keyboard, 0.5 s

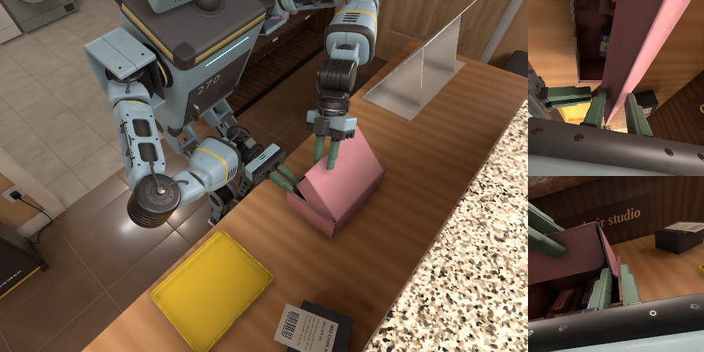R 26 678 468, 71 9 -70, -70 2 -71, 15. L 107 622 495, -13 84 -53, 71 -29 -65, 28. Base. Camera 1590, -6 80 59, 100 7 0

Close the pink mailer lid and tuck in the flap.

R> a47 r18 s83 i20 q2 l12 z3 L> a12 f25 w11 k9 l10 z8
